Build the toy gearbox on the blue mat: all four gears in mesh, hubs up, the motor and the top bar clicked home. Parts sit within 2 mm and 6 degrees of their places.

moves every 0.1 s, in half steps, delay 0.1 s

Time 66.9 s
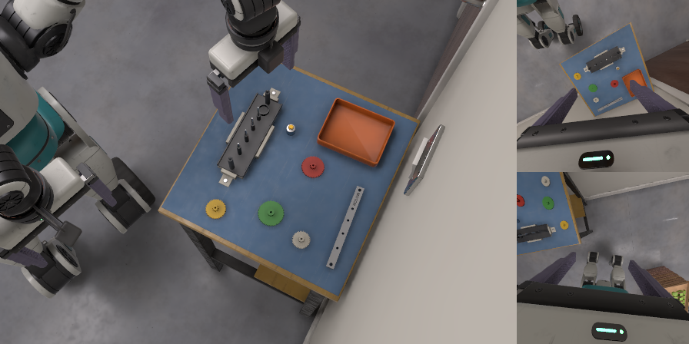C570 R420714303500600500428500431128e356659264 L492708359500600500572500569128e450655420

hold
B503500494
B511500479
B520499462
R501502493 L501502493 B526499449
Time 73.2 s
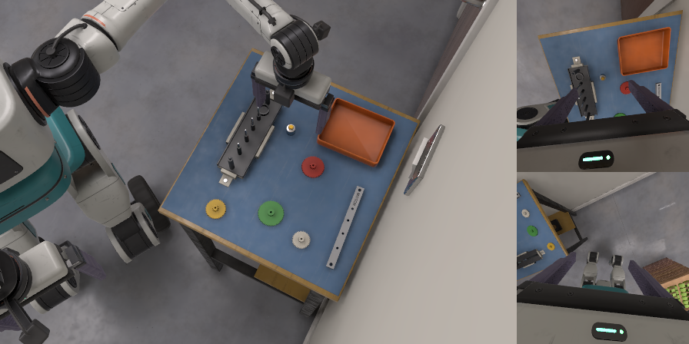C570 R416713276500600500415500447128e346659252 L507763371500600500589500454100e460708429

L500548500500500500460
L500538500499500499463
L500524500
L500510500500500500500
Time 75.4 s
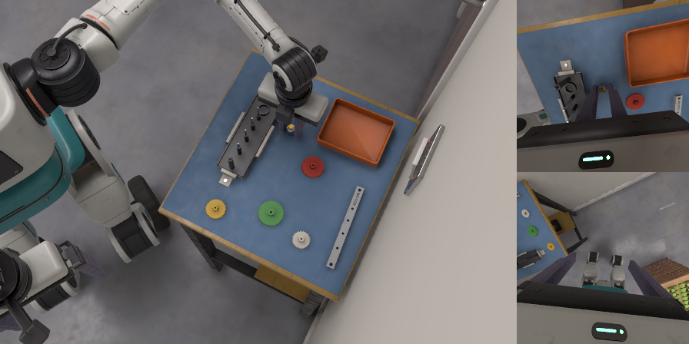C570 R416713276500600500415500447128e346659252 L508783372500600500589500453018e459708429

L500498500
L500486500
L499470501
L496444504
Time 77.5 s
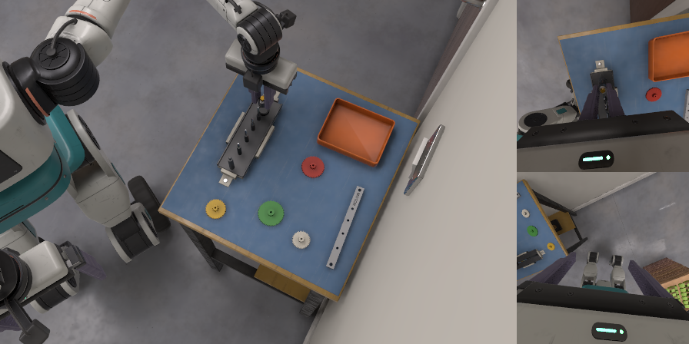C570 R416713276500600500415500447128e346659252 L493775384500600500588500453018e442707439

L500522500
L500512500
L500508500
L500506500
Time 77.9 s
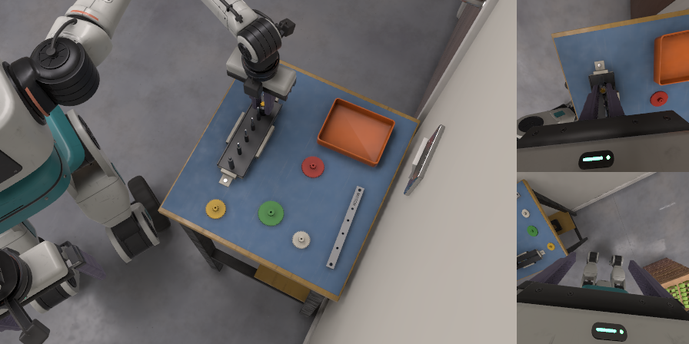C570 R416713276500600500415500447128e346659252 L493779384500600500589500453018e442708439

hold
hold
L500500500
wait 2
L500506500
L500514500
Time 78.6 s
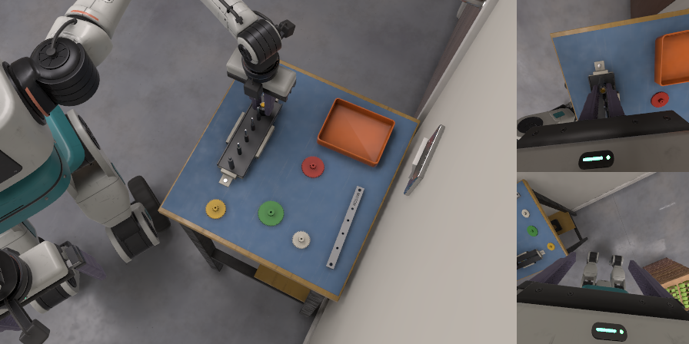C570 R416713276500600500415500447128e346659252 L493779384500600500589500453018e442708439

L500516500
L500518500
L500520500
hold
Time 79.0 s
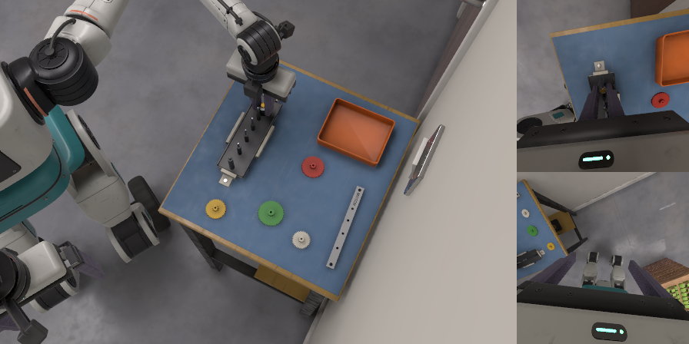C570 R416713276500600500415500447128e346659252 L493780384501600500589499454018e442708439

L500512500
L500506500
L500500500
L500494500
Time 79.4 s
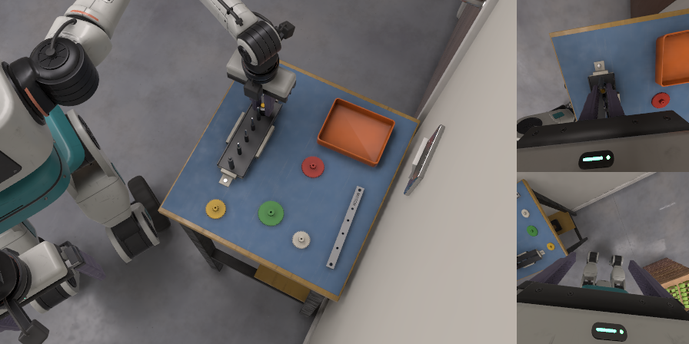C570 R416714276500600500415500447128e346659252 L493780384500600500589500454018e442708439

hold
hold
L500498500
hold
hold
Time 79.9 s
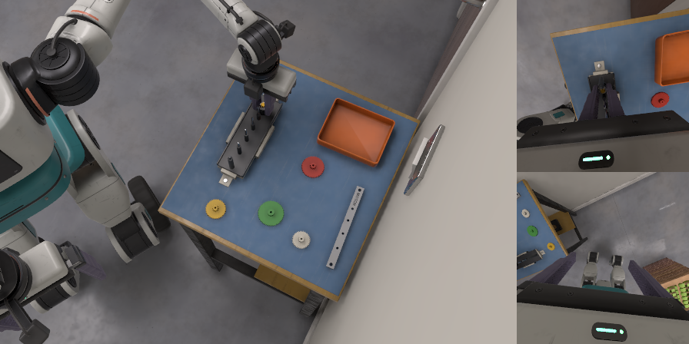C570 R416713276500600500415500447128e346659252 L493779384500600500589500453018e442708439

hold
L500504500
L500506500500500500516
L500504500
hold
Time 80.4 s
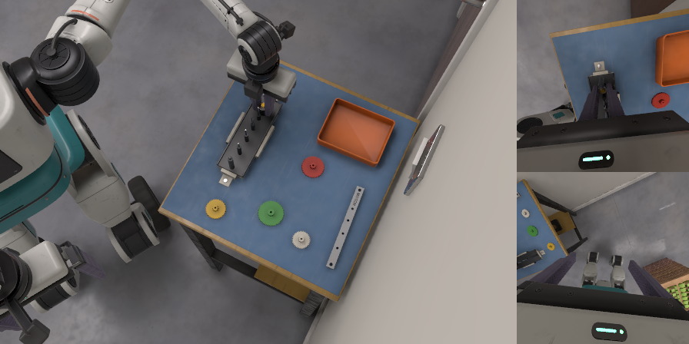C570 R416713276500600500415500447128e346659252 L493780384500600500589500453029e442707439

hold
hold
L500488500
L500474500
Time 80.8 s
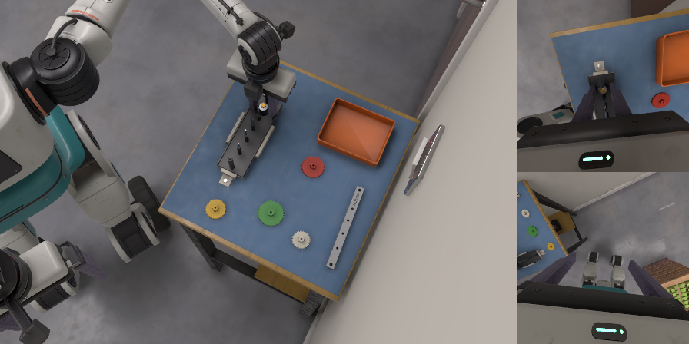C570 R416713276500600500415500447128e346659252 L493779384500600500589500453034e442707439

L500450500e499504501
L499432499
L502432489
L506446476500500500493
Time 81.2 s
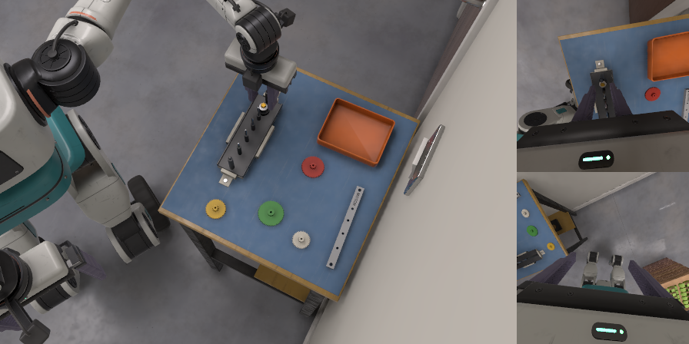C570 R416713277500600500415500447128e346660252 L493766383500600500589499454034e443707439

L513476452
L519500430
L524512413e576498454
L524516404e580500444
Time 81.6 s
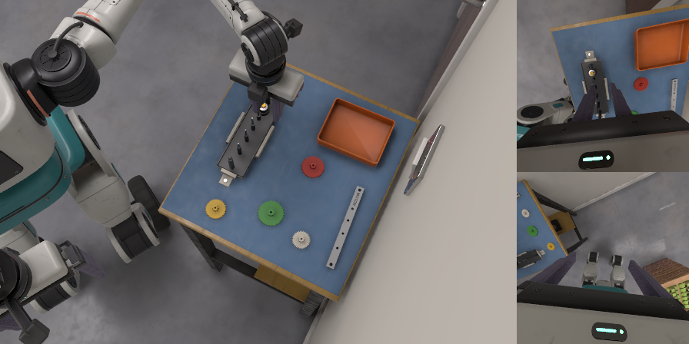C570 R416713276500600500415500447128e346660252 L497764369500600500589500454027e456705432

L524518402e577498435
L525518400
L527516402
L525518403
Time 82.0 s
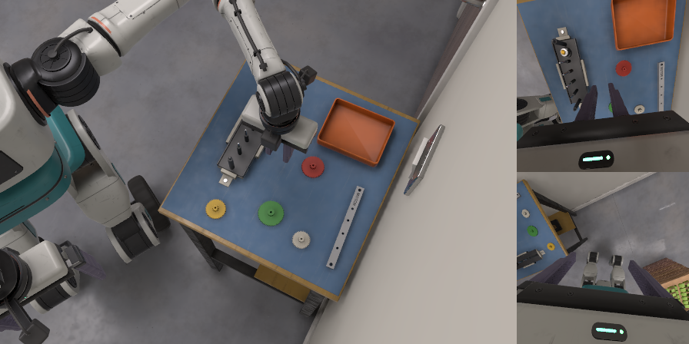C570 R416713276500600500415500447128e346659252 L503768348500600500589500454027e473705417

L525518400
L525516400
L527516402
L525516406
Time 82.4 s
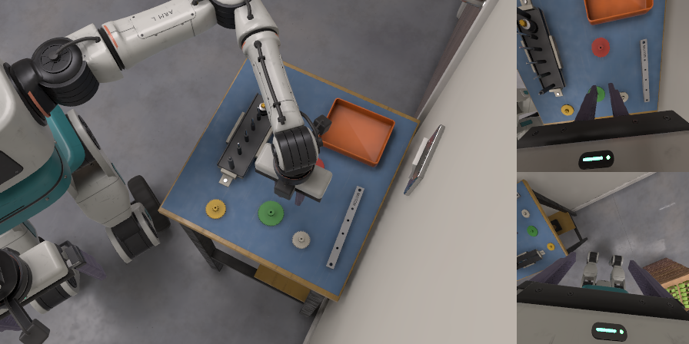C570 R416713276500600500415500447128e346659252 L509772324500600500589500454027e484705397

L520514420
L515512437e518498443
L510516463
L507518481
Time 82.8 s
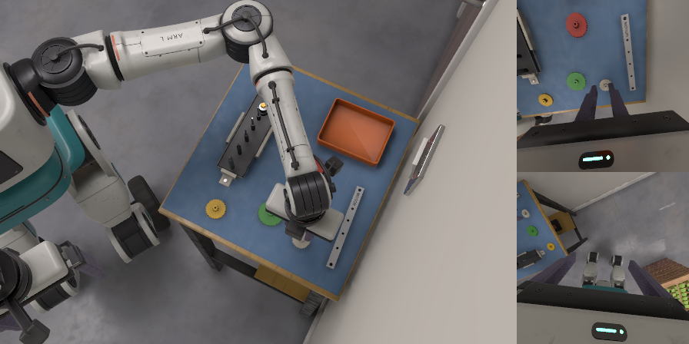C570 R416713276500600500415500447128e346659252 L512776312500600500589500454027e489705384

L503514494
hold
hold
hold
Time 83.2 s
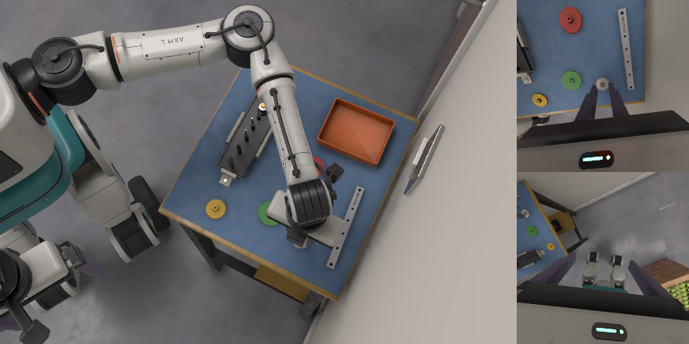C570 R416713276500600500415500447128e346659252 L512777312500600500589500454027e489705383

L500512500
L500526500
L500534500
L501530501
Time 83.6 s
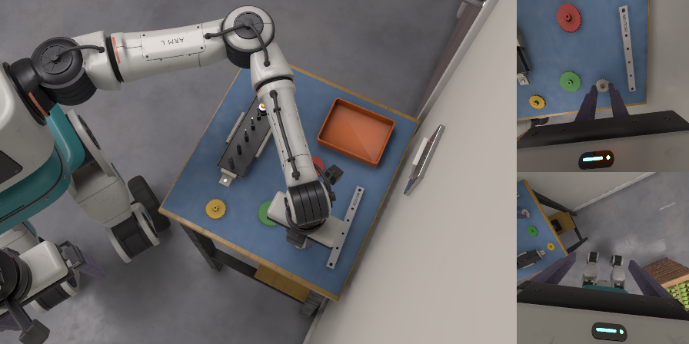C570 R416713276500600500415500447128e346659252 L512781312500600500589500454027e489706383

L500518500
hold
hold
L500500500500500500473
hold
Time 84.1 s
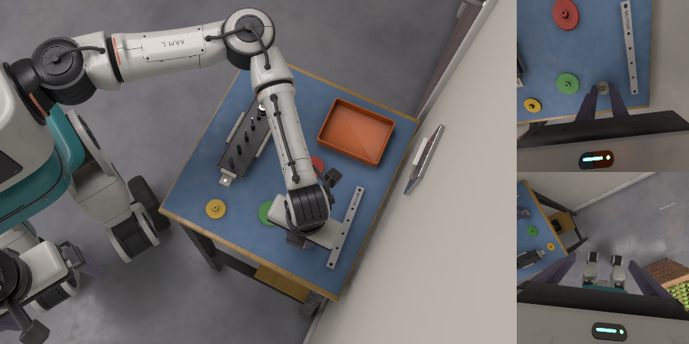C570 R416713276500600500415500447128e346659252 L512784312500600500589500454027e489707383

hold
hold
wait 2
L500498500
L500488500
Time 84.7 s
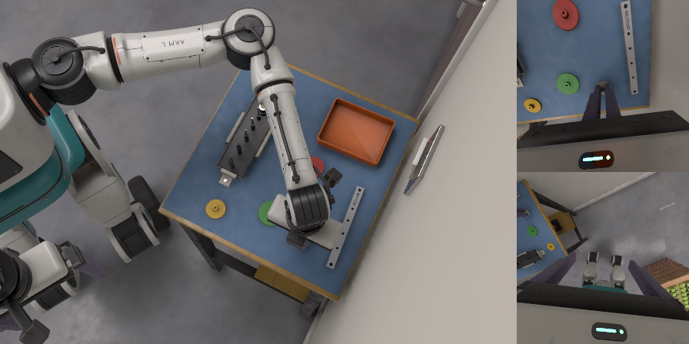C570 R416713276500600500415500447128e346659252 L512784312500600500589500454010e489707383

L499474501
L499454507
L496442516
L487450537
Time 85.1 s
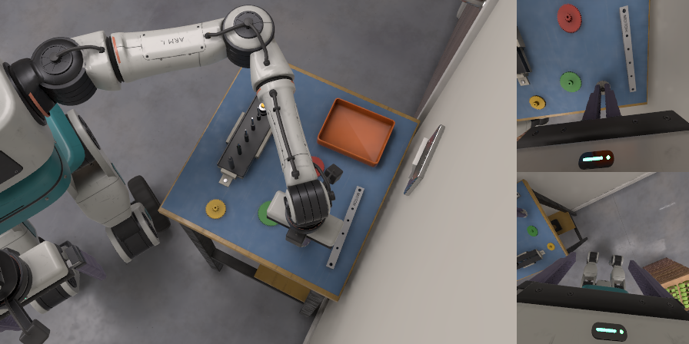C570 R416713276500600500415500447128e346659252 L512775313501600499589499454010e488705385

L481464559
L475476579
L473484590
L470488596
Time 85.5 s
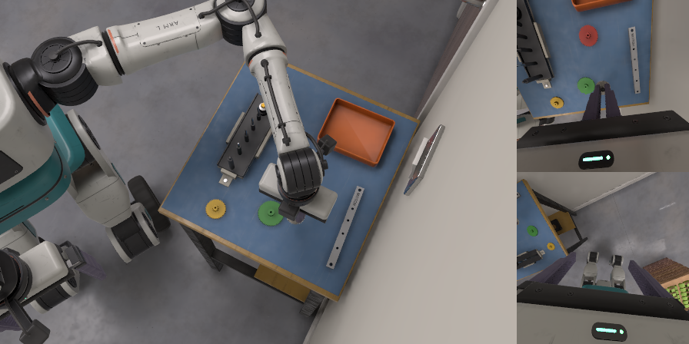C570 R416713276500600500415500447128e346659252 L507769329501600499589499454010e483704401

L469488594e453502585
L469488594e447506582
L469488594e441508577
L470488596e434508573
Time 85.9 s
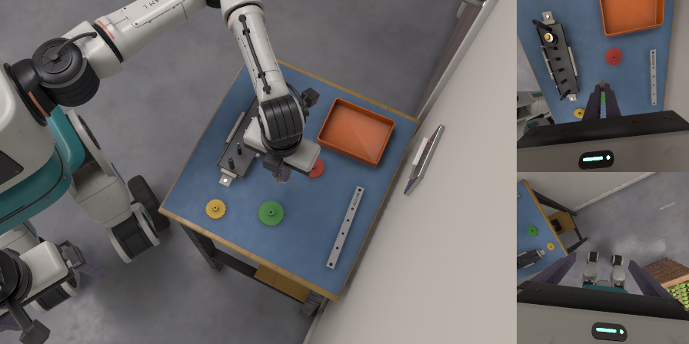C570 R416714276500600500415500447128e346660252 L501766347501600499589499454010e470705419

L472488594e427508569
L470488593e424510560
L470490590
L475492576
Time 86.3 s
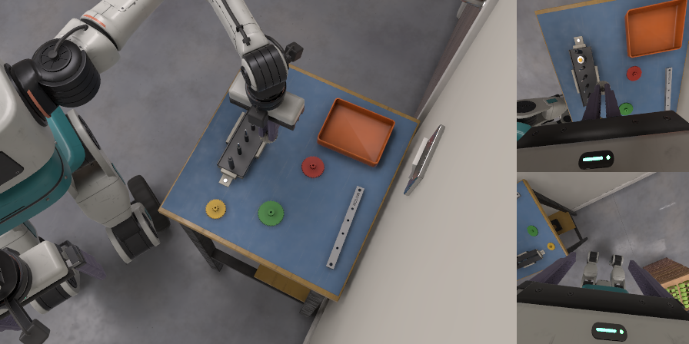C570 R416713276500600500415500447128e346659252 L493763370501600499589499454010e453707434

L482496560
L488508536
L493516519
L499512507
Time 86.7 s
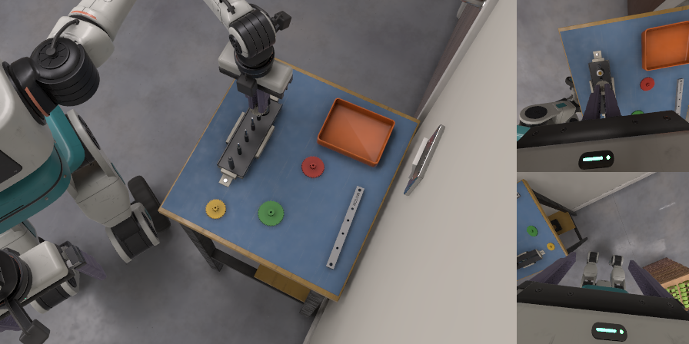C570 R416713276500600500415500447128e346659252 L491764379500600500589499453010e445707438

hold
hold
hold
L501504499
L501506499
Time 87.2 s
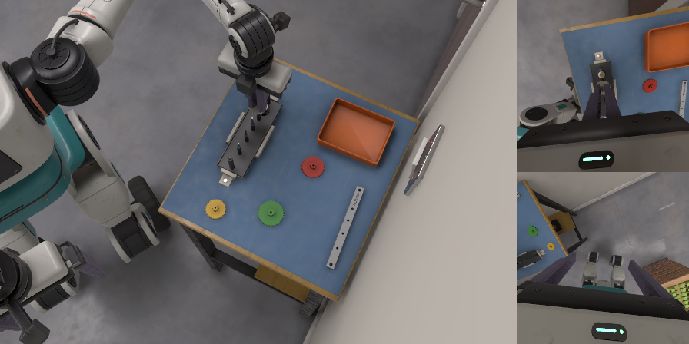C570 R416713276500600500415500447128e346659252 L491766379500600500589500454010e445707438

L500506500
L500506500
L500508500
L500508500
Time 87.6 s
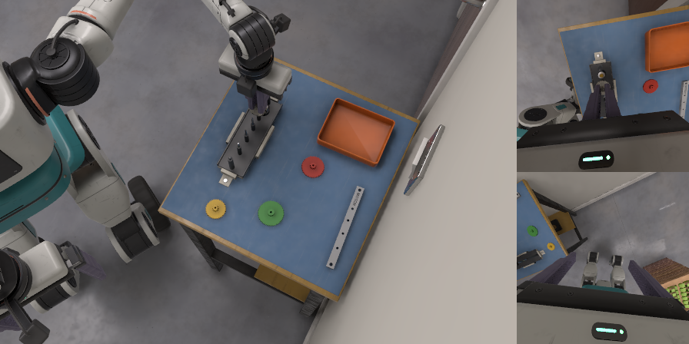C570 R416713276500600500415500447128e346659252 L491767379500600500589500454010e445707438

hold
hold
hold
L500510500e500508500
L500522500
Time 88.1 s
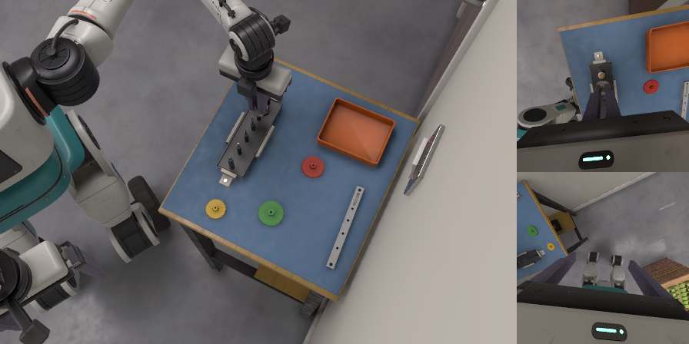C570 R416713276500600500415500447128e346659252 L491768379500600500589500454010e445707438

L500530500
L500532500
L500528500
L500518500500500500517
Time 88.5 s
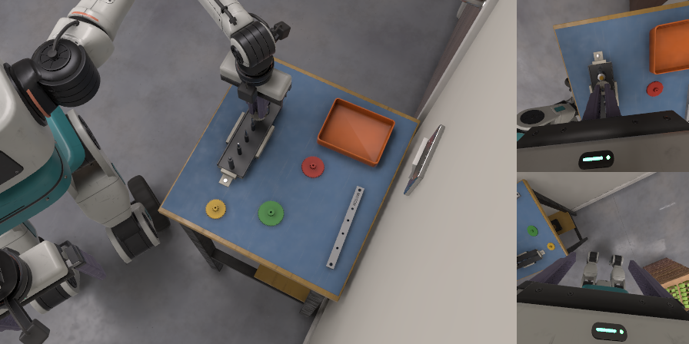C570 R416713276500600500415500447128e346660252 L491774379500600500589500454010e444708438

L500508500
hold
hold
hold
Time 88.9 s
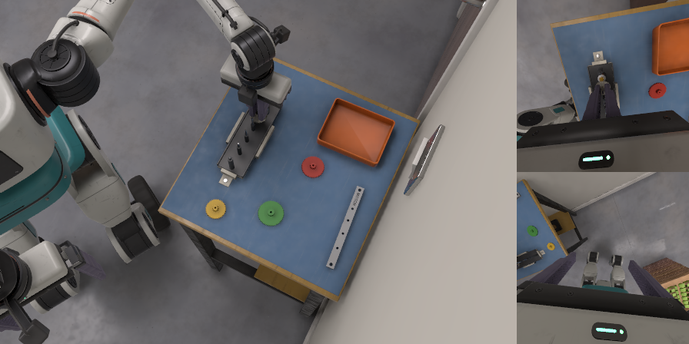C570 R416713276500600500415500447128e346660252 L491776379500600500589500454026e444707438

hold
L500498500
L500488500
L500472500
L500452500e500506500
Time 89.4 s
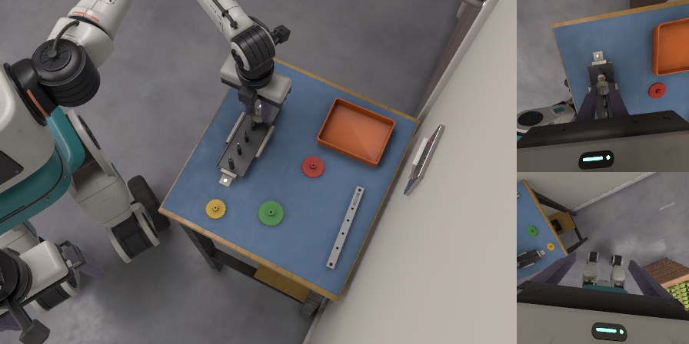C570 R416713276500600500415500447128e346660252 L491774379500600500589500454027e444707438

L497440494
L489448476
L479468455
L468484432
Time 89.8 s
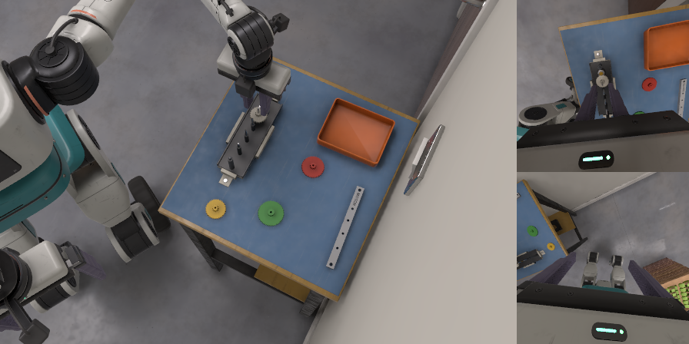C570 R416714276500600500415500447128e346659252 L488762374500600500589499454027e448707437

L461496413e560496469
L458500405e571498454
L456500404
L455498402
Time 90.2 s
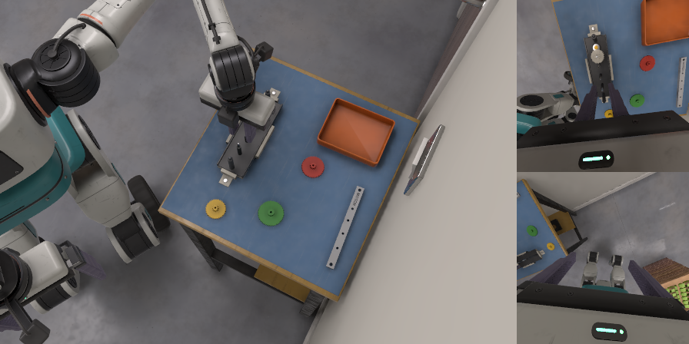C570 R416713276500600500415500447128e346659252 L481762357501600500589500454027e463706427

L453502404
L456514407
L461528413
L470550436
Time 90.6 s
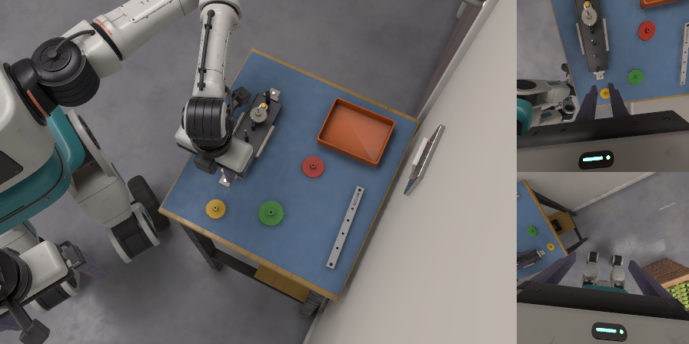C570 R416713276500600500415500447128e346659252 L471764336501600501589500453027e479704408

L483566459
L492558482
L498538496497500500500
L500518500
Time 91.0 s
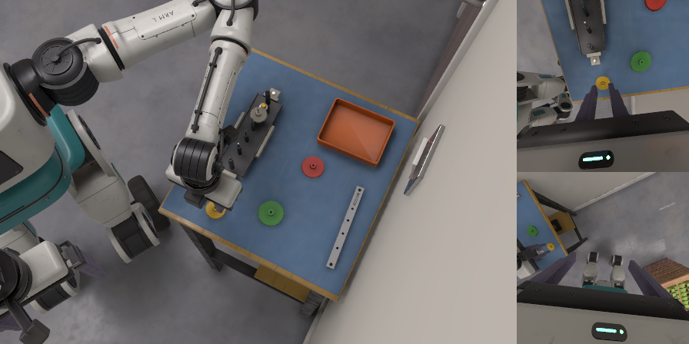C570 R416713276500600500415500447128e346659252 L467776329500600501589500454027e482705402

hold
hold
hold
L500514500
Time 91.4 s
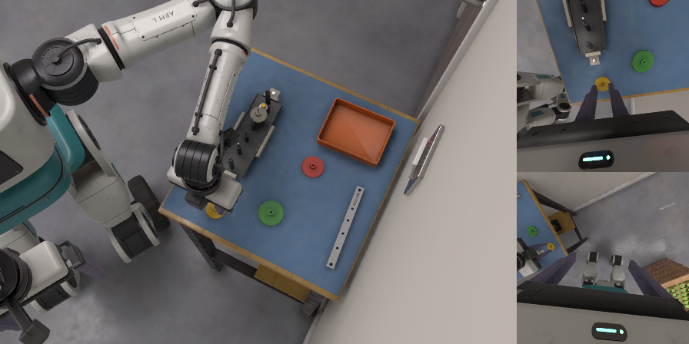C570 R416713276500600500415500447128e346659252 L467777329500600500589500454027e482705403

L500526500
L501532501
L500528500
L500518500
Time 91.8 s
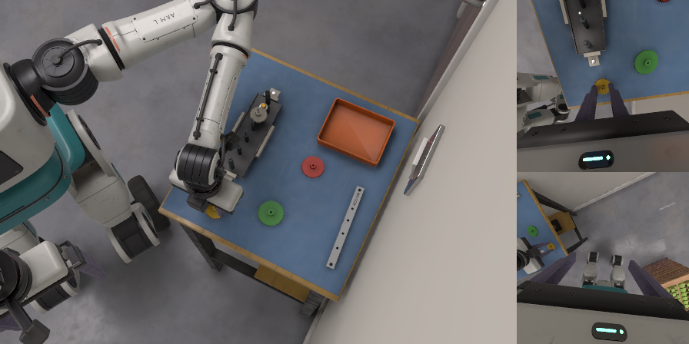C570 R416713276500600500415500447128e346659252 L467783329500600500589500454027e482706402

hold
hold
L500500500500500500473
hold
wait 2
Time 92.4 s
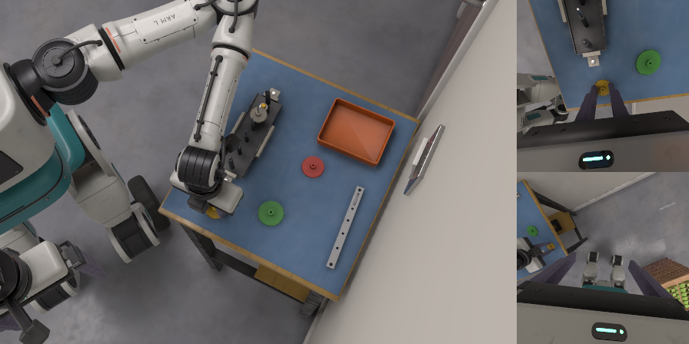C570 R416713276500600500415500447128e346659252 L467784329500600500589500454024e482706402

hold
hold
L501498501
L501488501
L500472500
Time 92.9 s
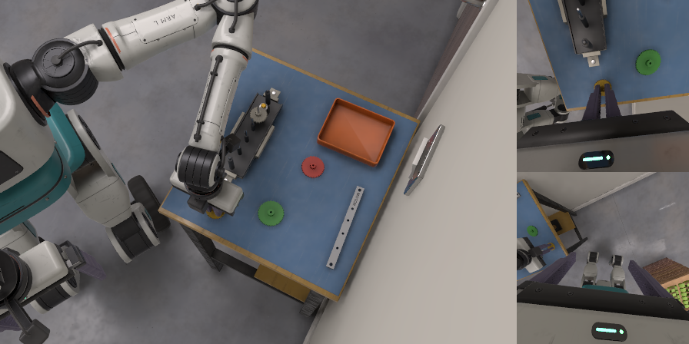C570 R416713276500600500415500447128e346659252 L468783329500600500589500454010e482706402

L500450503
L503430511
L512422531
L523428552
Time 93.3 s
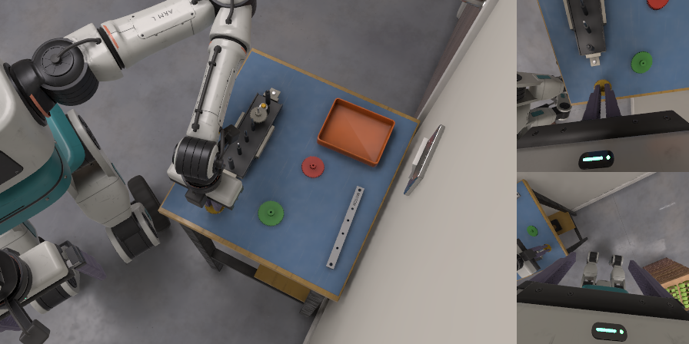C570 R416714276500600500415500447128e346659252 L469769332500600499589499453010e480704407

Re500500500 L533452573e451504572
L539476587e437512581
L542490592
L544498593
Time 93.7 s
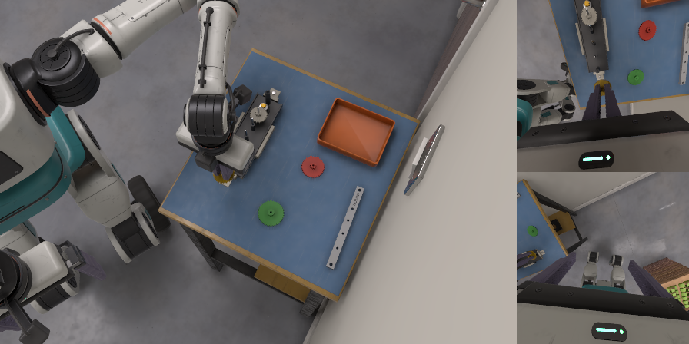C570 R416714276500600500415500447128e346660252 L477762349500600499589500453010e466705424

L542502592
L541502591e431510550
L535502577e444510536
L527504559e461506524
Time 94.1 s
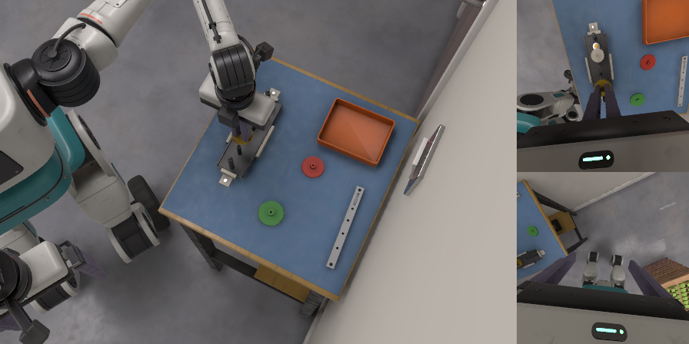C570 R416713277500600500415500447128e346660252 L485762368500600499589500454010e451707435

L517512535
L508518515
L503514506
hold
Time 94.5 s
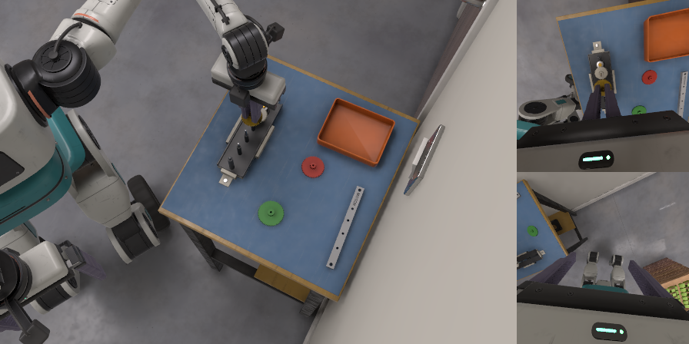C570 R416713276500600500415500447128e346660253 L488765373500600500589500453010e448707437

hold
hold
L499502499
L499504499
L499506499
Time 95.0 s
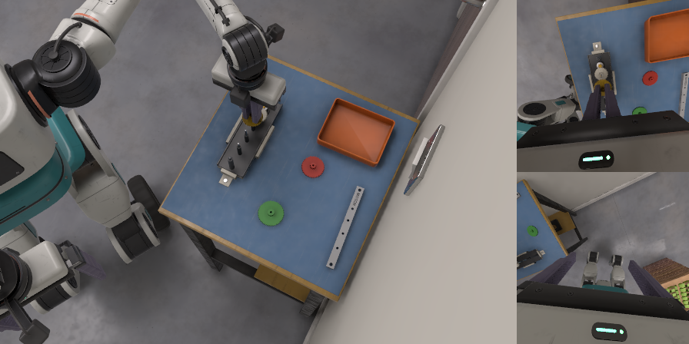C570 R416713276500600500415500447128e346660253 L488766373500600500589500454010e448707437

L499508499
L500508500
L500506500
hold
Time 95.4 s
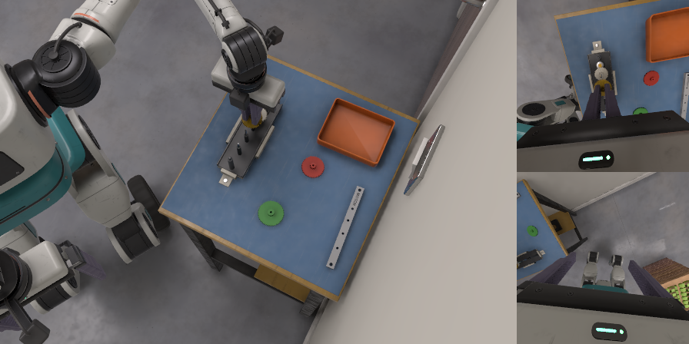C570 R416713276500600500415500447128e346660253 L487767373500600500589500453010e448707437

L500502500
hold
hold
L500508500
L500516500
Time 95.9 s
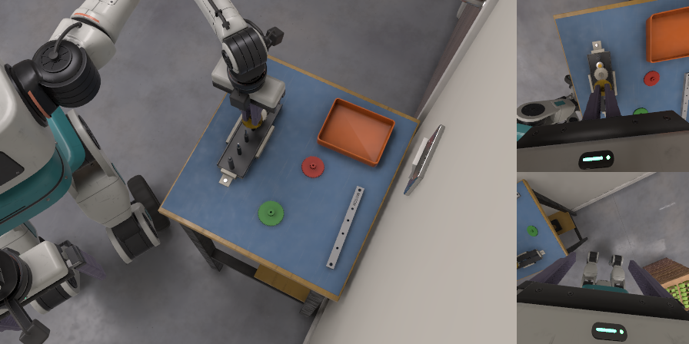C570 R416713276500600500415500447128e346660253 L487768373500600500589500454010e448707437

L500524500
L500526500
L500522500
L500514500500500500517
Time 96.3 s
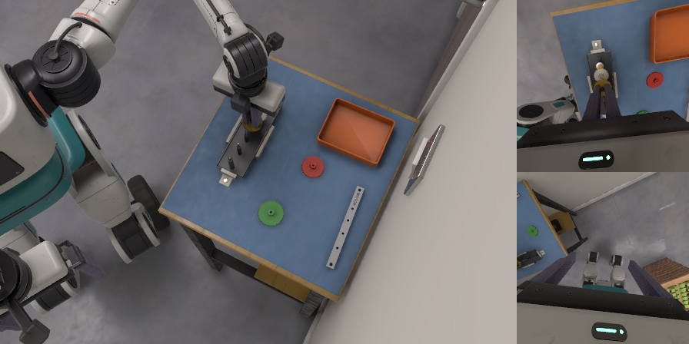C570 R416713276500600500415500447128e346660253 L487773373500600500589500454010e448706437

L500508500
hold
hold
hold
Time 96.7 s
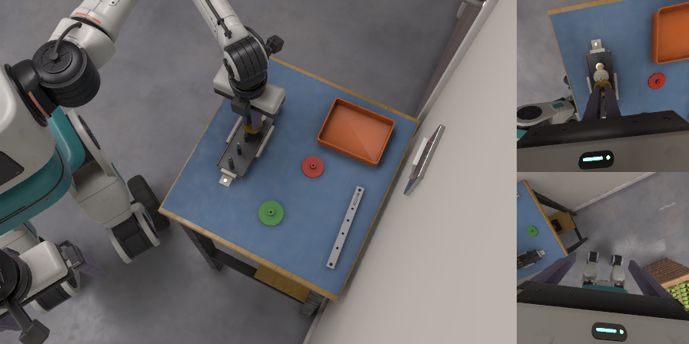C570 R416713276500600500415500447128e346660253 L487774373500600500589500454026e448706437

hold
L500498500
L500486500
L501472499
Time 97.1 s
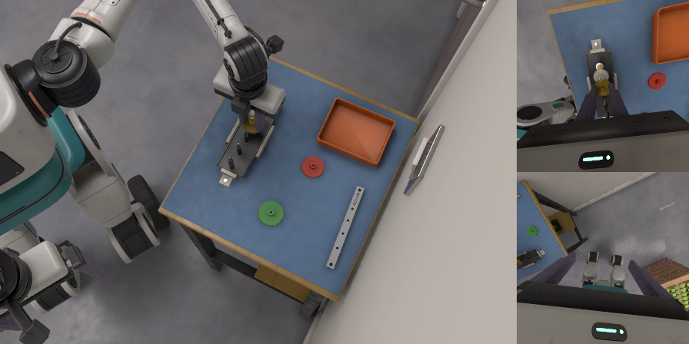C570 R416713276500600500415500447128e346660253 L487773373500600500589500454027e448706437

L503454497e507506496
L510446493e517506494
L531468479e533502482
L551498466
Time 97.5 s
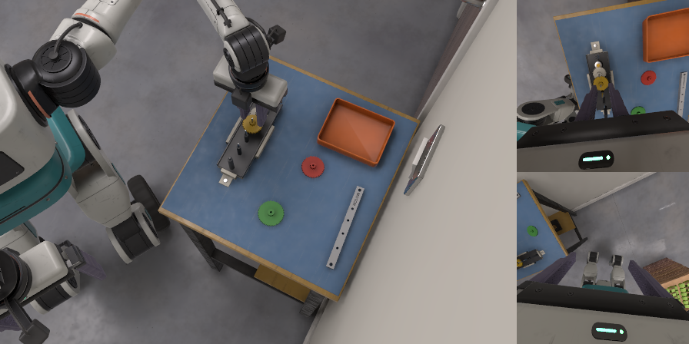C570 R416714276500600500415500447128e346661253 L490764371500600499589500454027e452707435

L569518453
L579530445
L583534444
L582534445
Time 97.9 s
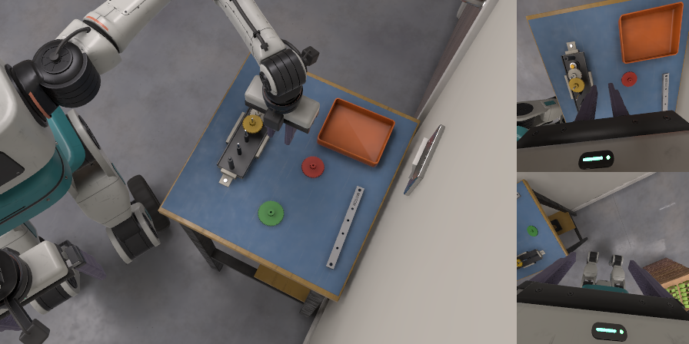C570 R416713276500600500415500447128e346660253 L507769360499600500589501453027e467705423

L571528454
L556524464
L535524478
L517524488
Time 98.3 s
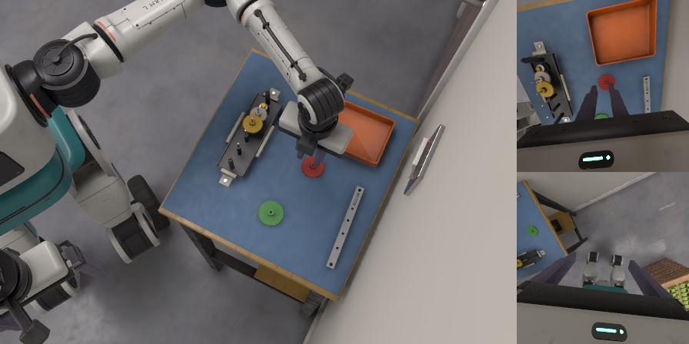C570 R416713276500600500415500447128e346660253 L519775352499600500589501453027e476705413

L506514497
hold
hold
hold
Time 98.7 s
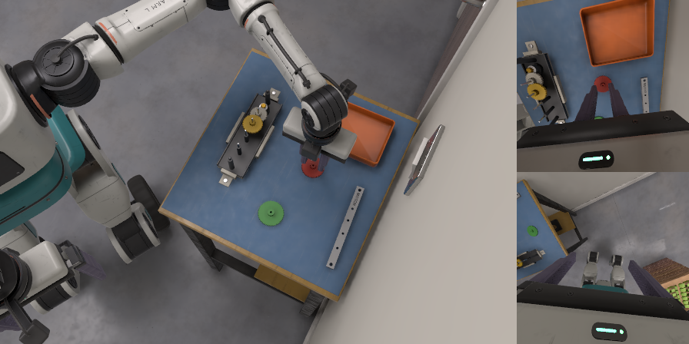C570 R416713276500600500415500447128e346660253 L519777351500600500589500454027e476705413

L501514499
L501526499
L500532500
L500530500
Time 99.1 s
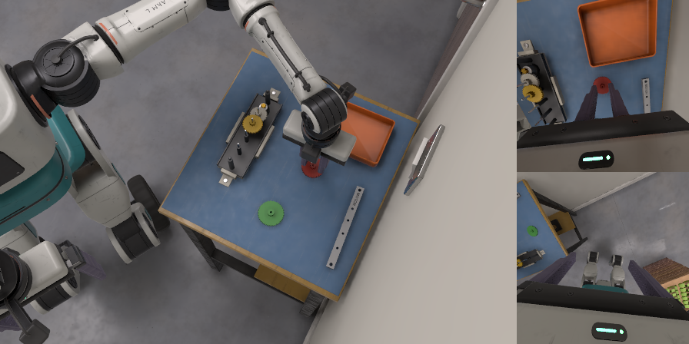C570 R416713276500600500415500447128e346660253 L519782351500600500589500453027e476705412

L500518500
hold
hold
L501500501500500500473
hold
